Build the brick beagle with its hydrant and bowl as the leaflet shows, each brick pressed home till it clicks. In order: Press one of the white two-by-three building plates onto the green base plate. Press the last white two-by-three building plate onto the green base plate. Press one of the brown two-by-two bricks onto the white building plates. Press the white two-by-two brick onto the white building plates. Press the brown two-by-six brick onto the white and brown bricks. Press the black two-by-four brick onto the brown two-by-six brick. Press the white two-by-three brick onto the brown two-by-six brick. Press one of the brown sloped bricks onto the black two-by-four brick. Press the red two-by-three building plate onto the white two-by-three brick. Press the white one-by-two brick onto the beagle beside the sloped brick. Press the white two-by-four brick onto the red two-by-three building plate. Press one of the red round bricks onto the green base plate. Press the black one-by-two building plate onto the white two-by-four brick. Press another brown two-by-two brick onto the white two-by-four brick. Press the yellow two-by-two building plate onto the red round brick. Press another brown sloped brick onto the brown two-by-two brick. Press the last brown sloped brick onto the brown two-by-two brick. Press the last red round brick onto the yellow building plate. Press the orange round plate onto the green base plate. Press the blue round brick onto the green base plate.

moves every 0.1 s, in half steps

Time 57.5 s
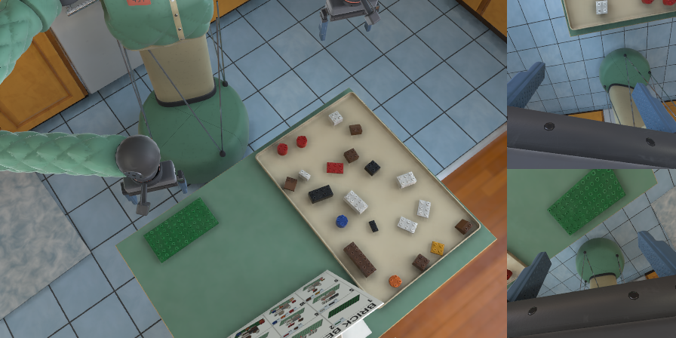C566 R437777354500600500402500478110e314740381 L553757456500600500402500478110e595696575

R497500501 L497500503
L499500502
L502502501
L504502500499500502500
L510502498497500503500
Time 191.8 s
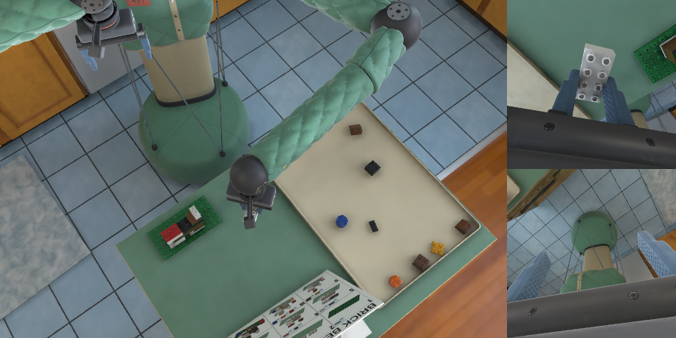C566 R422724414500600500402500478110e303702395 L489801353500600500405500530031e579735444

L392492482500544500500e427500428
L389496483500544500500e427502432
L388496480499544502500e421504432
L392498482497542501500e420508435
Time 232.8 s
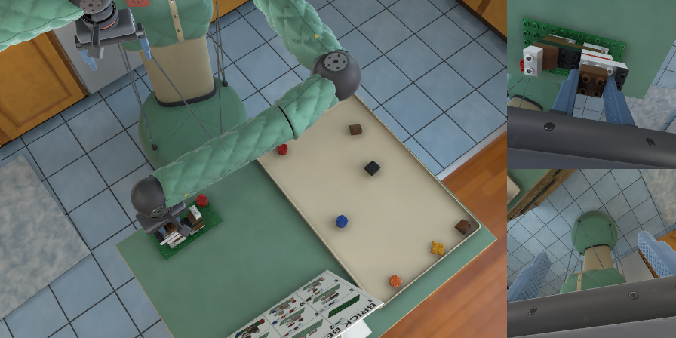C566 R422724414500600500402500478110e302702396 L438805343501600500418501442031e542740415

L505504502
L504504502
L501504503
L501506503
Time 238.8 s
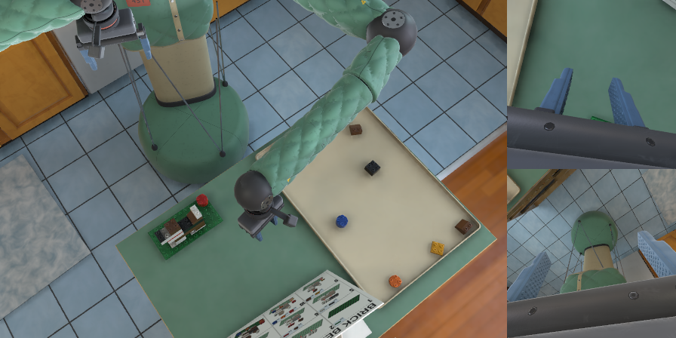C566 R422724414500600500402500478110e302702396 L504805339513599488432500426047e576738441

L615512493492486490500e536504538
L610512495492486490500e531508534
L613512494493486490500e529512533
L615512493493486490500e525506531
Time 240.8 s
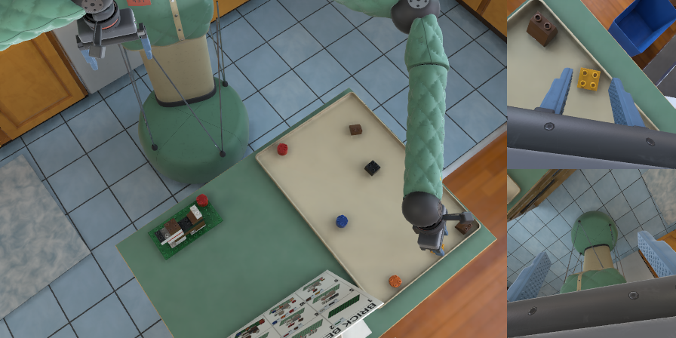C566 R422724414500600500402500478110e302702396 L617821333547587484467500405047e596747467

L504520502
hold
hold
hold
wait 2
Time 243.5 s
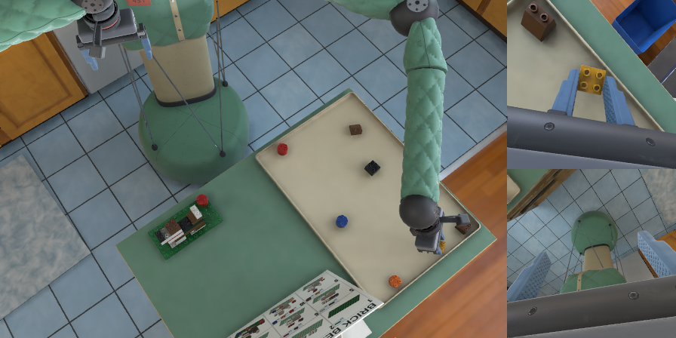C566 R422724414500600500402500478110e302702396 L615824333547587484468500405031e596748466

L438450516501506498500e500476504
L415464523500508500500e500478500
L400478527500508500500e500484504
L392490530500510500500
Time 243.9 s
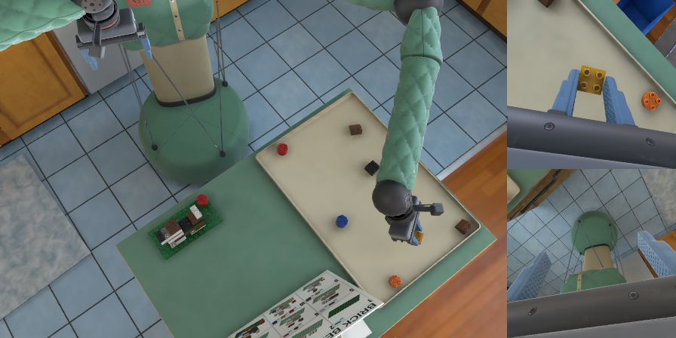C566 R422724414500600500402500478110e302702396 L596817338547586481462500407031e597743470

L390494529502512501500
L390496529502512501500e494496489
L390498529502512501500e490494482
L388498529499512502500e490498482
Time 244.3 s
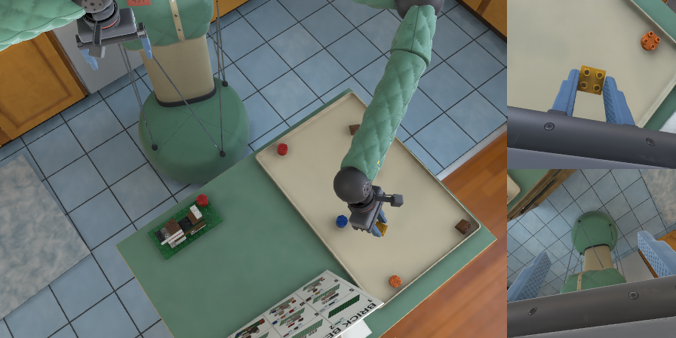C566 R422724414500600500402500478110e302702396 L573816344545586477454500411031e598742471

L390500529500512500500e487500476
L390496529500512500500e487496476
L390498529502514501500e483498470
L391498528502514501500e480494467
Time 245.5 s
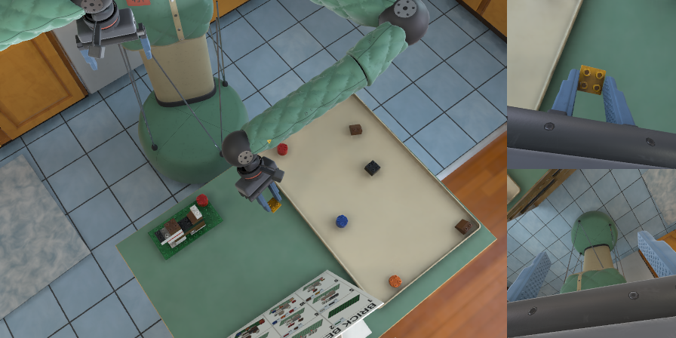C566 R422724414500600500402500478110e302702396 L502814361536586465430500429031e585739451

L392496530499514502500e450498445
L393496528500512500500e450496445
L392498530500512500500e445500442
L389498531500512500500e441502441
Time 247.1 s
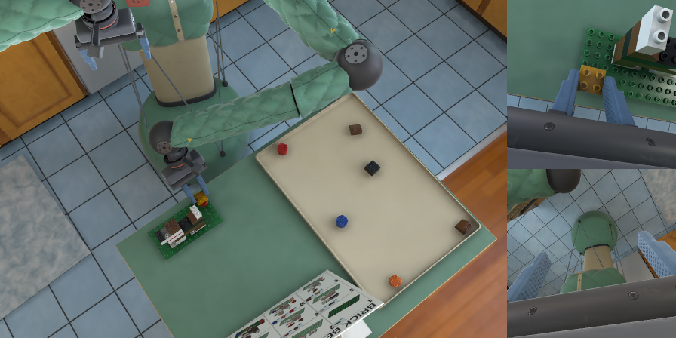C566 R422724414500600500402500478110e303702395 L455822369530586459419500442031e556743423

hold
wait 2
L503502503
hold
L503502503
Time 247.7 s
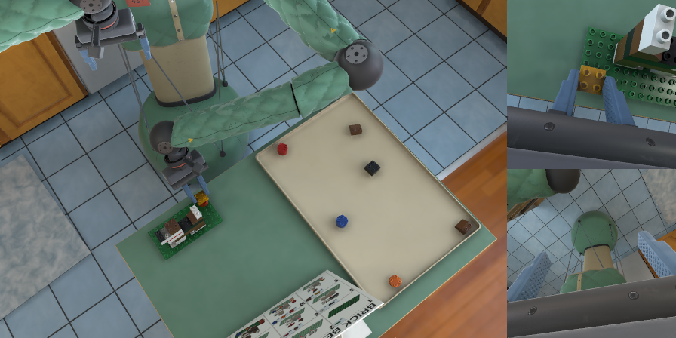C566 R422724414500600500402500478110e303702395 L455822370530586459419500442031e556743423

hold
hold
hold
L502502501498500505500
L502504501497498507500
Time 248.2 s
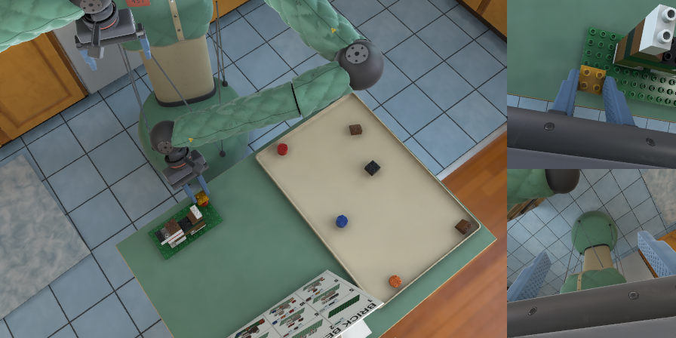C566 R422724414500600500402500478110e303702395 L455823370528587459419499442031e557743424

L503506503498498505500
L501506503
L499506502
L499506502
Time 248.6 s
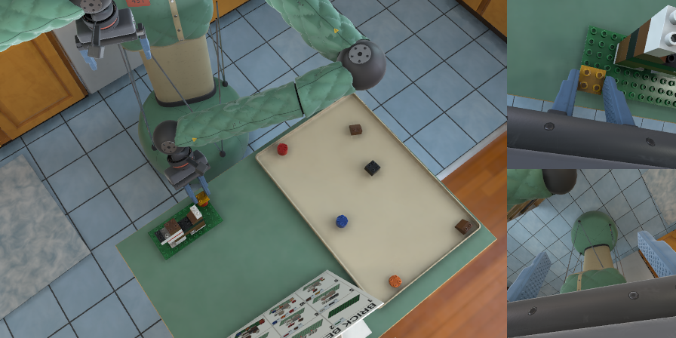C566 R422724414500600500402500478110e303702395 L455824370527587458419496441031e558745425

hold
L501504503
L501504503
hold
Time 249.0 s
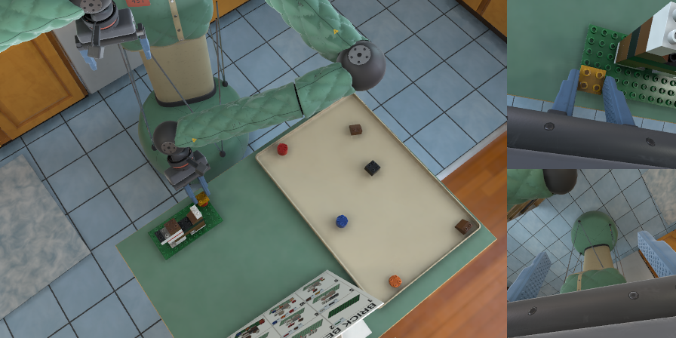C566 R422724414500600500402500478110e303702395 L455824370527587458419496441031e558745425

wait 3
L499502502
L499504502
hold
hold
L501508503
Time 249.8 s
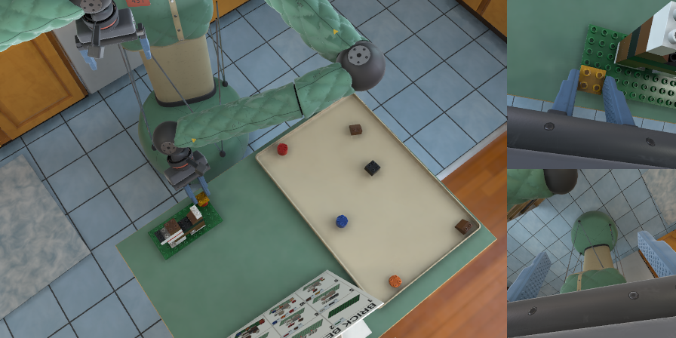C566 R422724414500600500402500478110e303702395 L455825370527587458419496441031e558745424

L501512503
L501514503
L501514503
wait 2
L501508503
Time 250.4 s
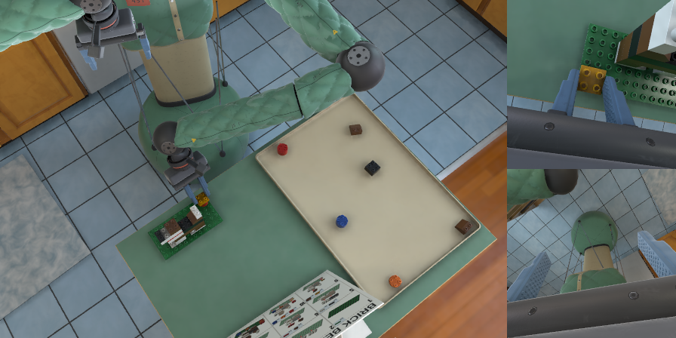C566 R422724414500600500402500478110e303703395 L455825370527586457419496441031e558746424

L501502503
hold
hold
L501500503
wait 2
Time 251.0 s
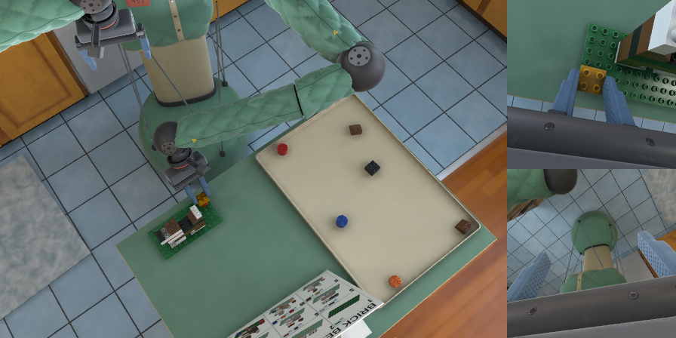C566 R422724414500600500402500478110e303702395 L455825370527587458419496441031e558746424

hold
L501500503500500500510
L501500503500500500508
hold
hold
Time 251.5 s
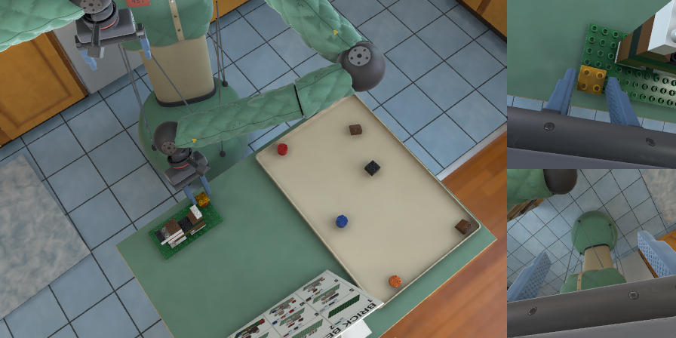C566 R422724414500600500402500478110e303702395 L455825370527587458419496441039e558746425

hold
L504492495502500496500
L508482488502502495473
L507482490502502495500
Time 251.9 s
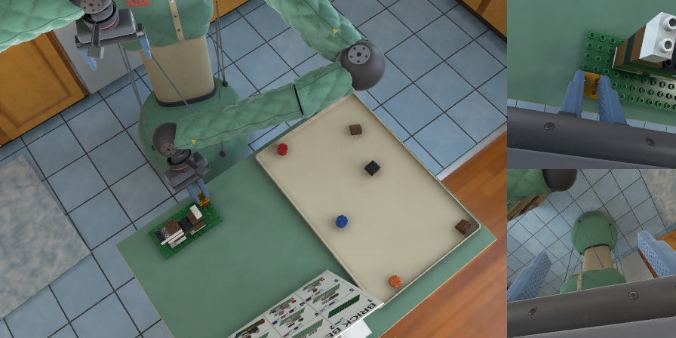C566 R422724414500600500402500478110e303702395 L456823368529587459419499442012e558745424

hold
hold
hold
L501504503
L501510503
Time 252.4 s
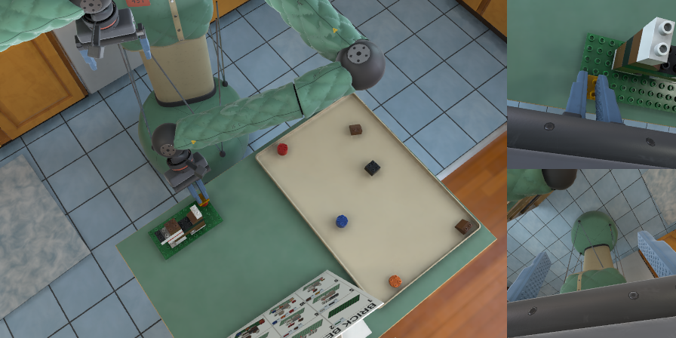C566 R422724414500600500402500478110e303702395 L457823368529587459419500442012e557744424

L501514503
L499512502
L499514502
L502516501
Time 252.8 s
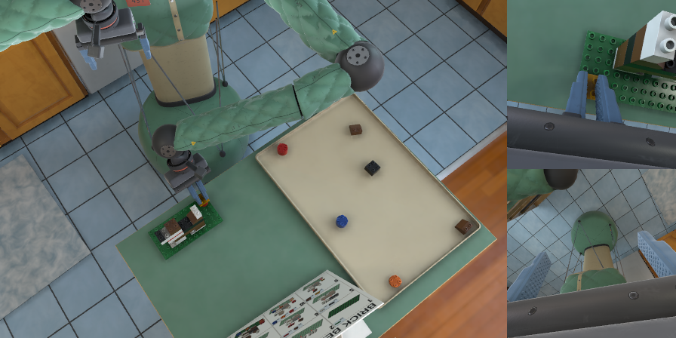C566 R422724414500600500402500478110e303702395 L456824368529586459419500442012e557745424

hold
hold
L502504501
L502492501
L502488501e504490502
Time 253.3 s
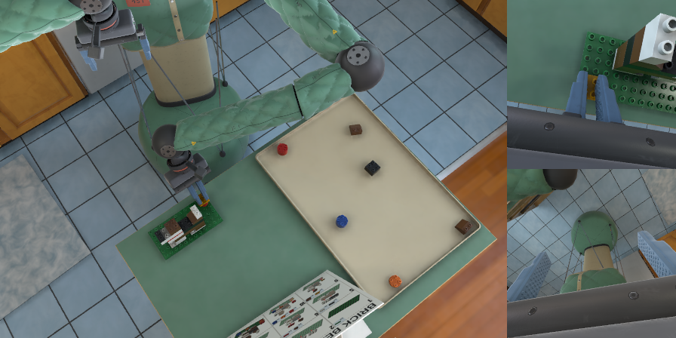C566 R422725414500600500402500478110e303703395 L457823368529587459419500442012e557745424

hold
L500498504
hold
L501500503500500500535
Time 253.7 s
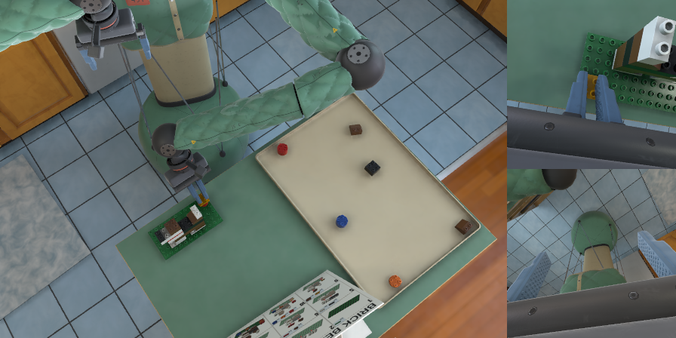C566 R422724414500600500402500478110e302702395 L456822368529587459419500442012e557744424

L498486510
L497468521
L518464532501502503500
L547470541503504503500e557482543
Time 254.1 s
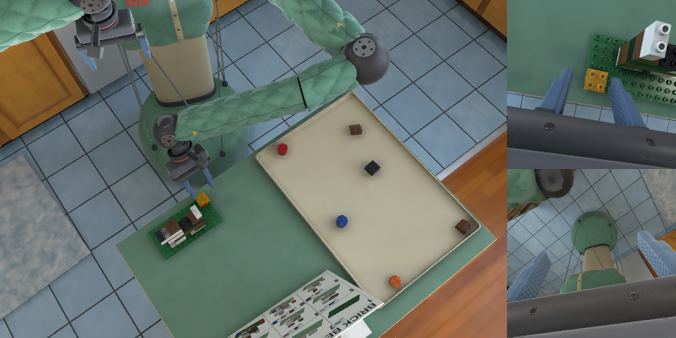C566 R422724414500600500402500478110e303702395 L459816373528587460418500443047e560741426

L573482546507508503500e577486563
L587494546509510504500e587496579
L596504545510510507500e592506592
L597502542510512507500e590504598
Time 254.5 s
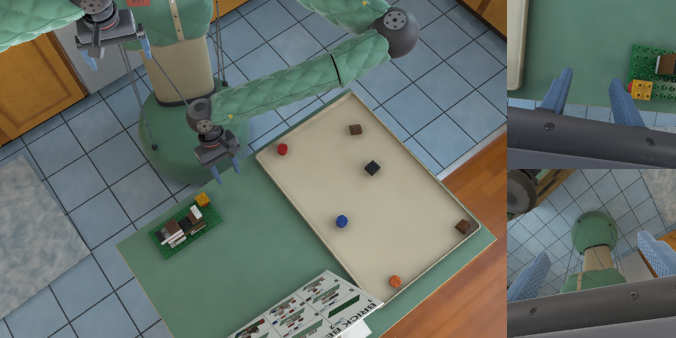C566 R422725414500600500402500478110e303703395 L475815381522590463415500448047e578740443

L595504543513512506500e583504599
L596508545513512506500e579508606
L593506542513512506500e572510607
L597504544515514507500e564506610
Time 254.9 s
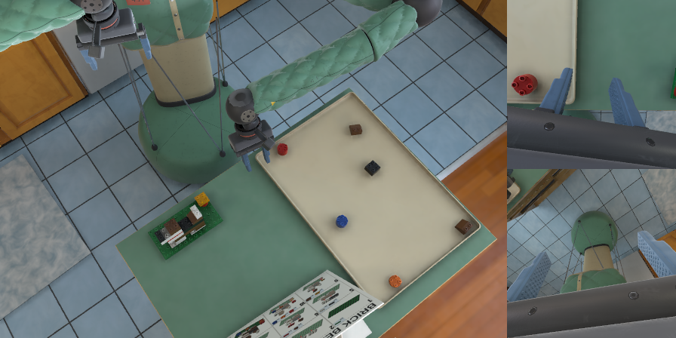C566 R422724414500600500402500478110e302702395 L498816392514595470409500458047e596741467

L595506543515514507500e556508609
L593506542513514506500e550508608
L594506545514514504500e541510604
L595502543514512504500e535508602
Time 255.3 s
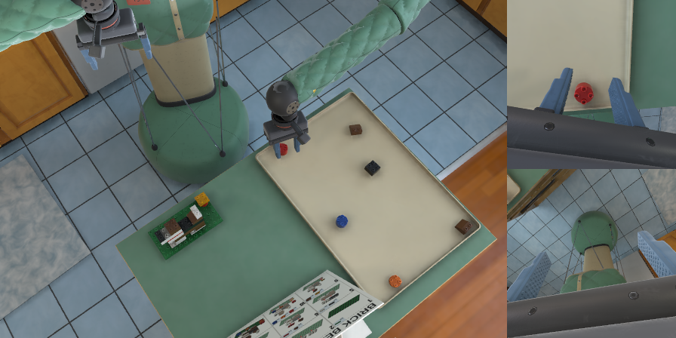C566 R422724414500600500402500478110e302702395 L519817401507598479405500468047e607742492

L593504542514512502500e527510591
L595504543514514502500e521510589
L596506545514514502500e518512587
L594504545514512502500e514512581
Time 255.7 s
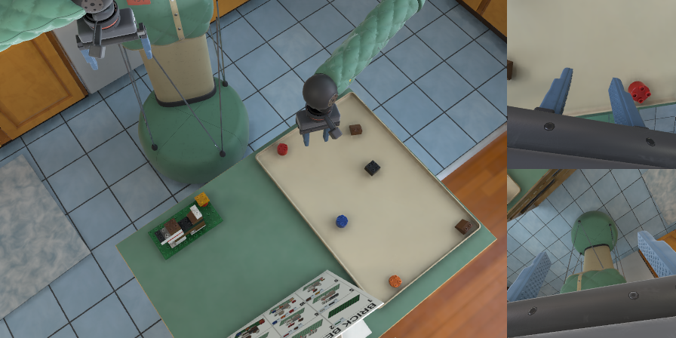C566 R422724414500600500402500478110e302702395 L537818409503599487403500476047e612745514

L595504543514512502500e509510572
L593504542513512501500
L589506540511510500500
L583512540511508500500
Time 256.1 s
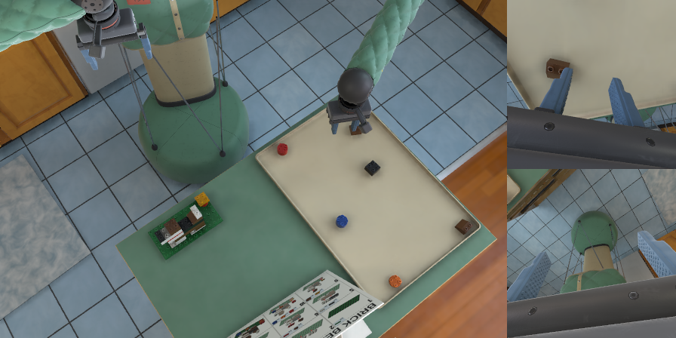C566 R422724414500600500402500478110e302702395 L560819419500600498401500486047e614748532

L567516530506506501500
L553520524
L528524515
L510524507501500498500
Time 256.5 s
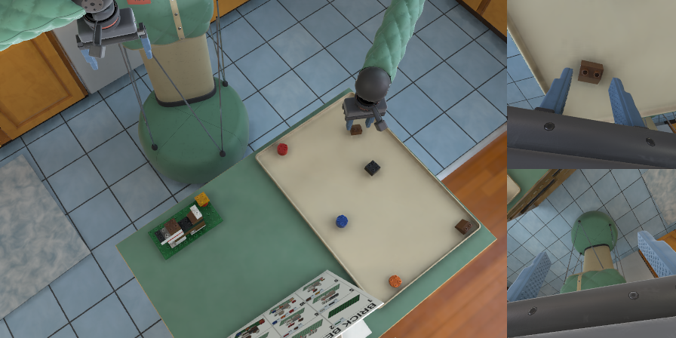C566 R422724414500600500402500478110e302702395 L570824424499600500401499488047e614750541

L502516501
hold
hold
hold
hold
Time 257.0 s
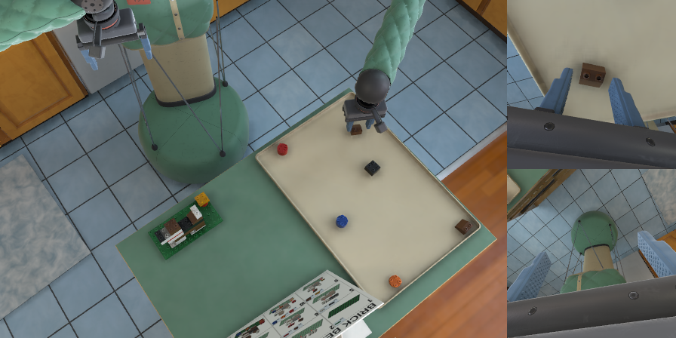C566 R422724414500600500402500478110e302702395 L570825424500600500401500488047e614750541

hold
L496500500
L494498499
hold
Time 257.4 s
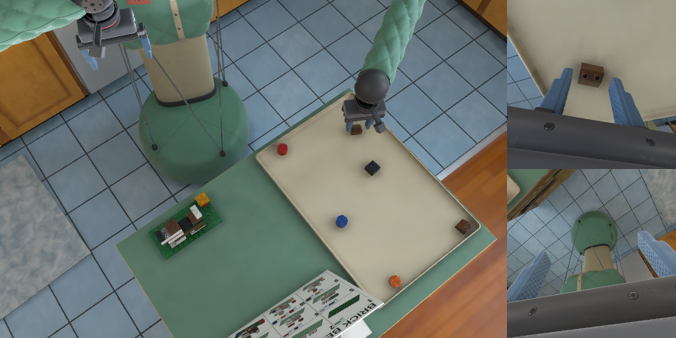C566 R422724414500600500402500478110e302702395 L569825423500600500401500488047e614750540

hold
hold
L499516502
L499532502500498500500
L498532504
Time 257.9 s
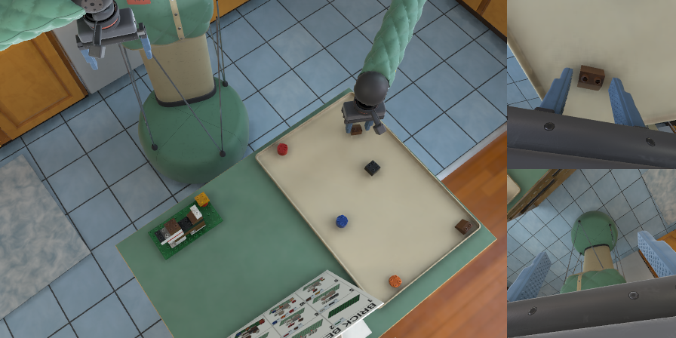C566 R422724414500600500402500478110e302702395 L570828423500600500401500487047e614751540

L497520503
L497508501
hold
hold
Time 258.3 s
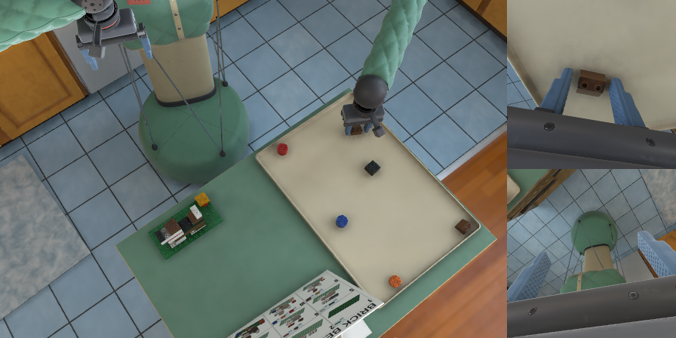C566 R422724414500600500402500478110e302702395 L570831423500600500401500487047e614751539

L497500503500500500460
L497500501500500500460
L497500501500500500460
L497500501500500500490
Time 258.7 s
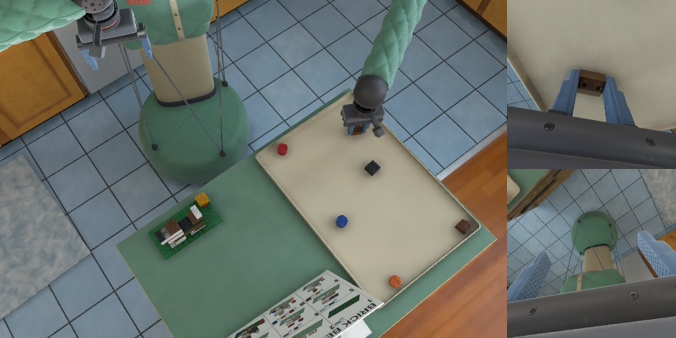C566 R422724414500600500402500478110e302702395 L570831423500600500401500487031e614751539

L497496501500500500490
L497476501500500500490
L492454499500502500500
Re503504497 L471444487500512500500e501482470
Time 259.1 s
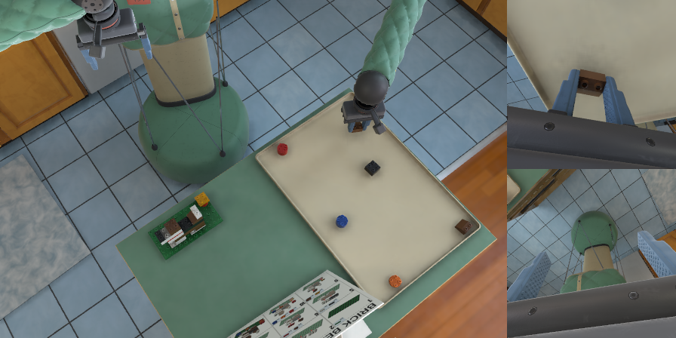C566 R422724414500600500402500478110e302702395 L569826423499600500401499487031e614750540

L448442470501524498500
L424450455501536498500
L412464447500544500500
L406472445500550500500
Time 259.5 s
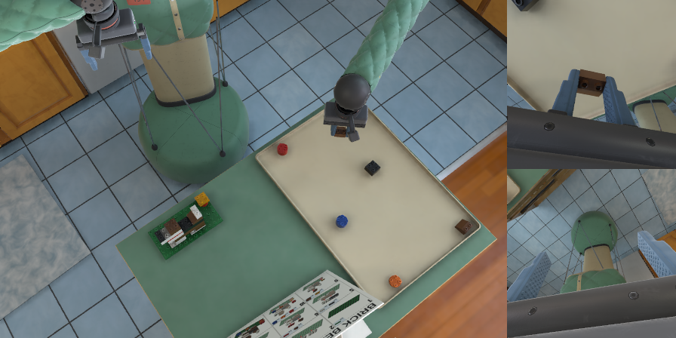C566 R422724414500600500402500478110e302702395 L552814412500600500401500517031e613746524

L406478446500554500500e483472387
L404480446499556502500e479470387
L402478445499558502500e474474387
L404478446500558500500e468478387
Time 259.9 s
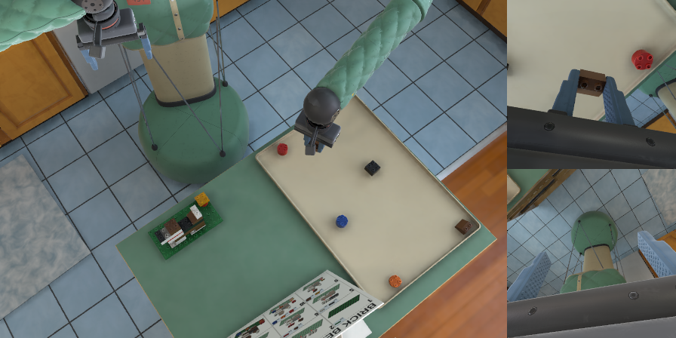C566 R422724414500600500402500478110e302702395 L535810402500600501414500552031e610740502

L405478444498558499500e461480386
L406480445498560499500e459484392
L406480445499560502500e454482394
L410480446499558502500e449484398
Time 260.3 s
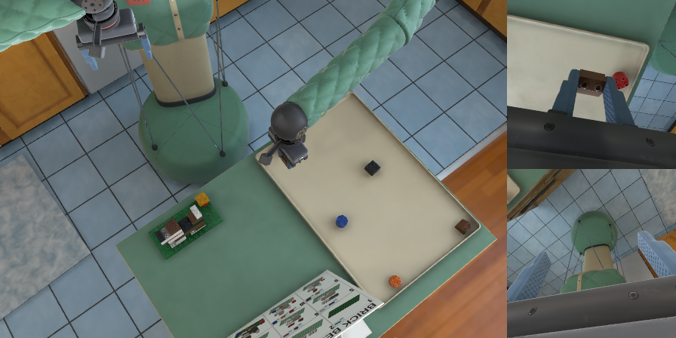C566 R422724414500600500402500478110e303702395 L515806389500600500445500584031e601736479

L407480447500560500500e445486398
L409482448500560500500e442486404
L407480447498560499500e439488407
L408480445497560501500e434490409
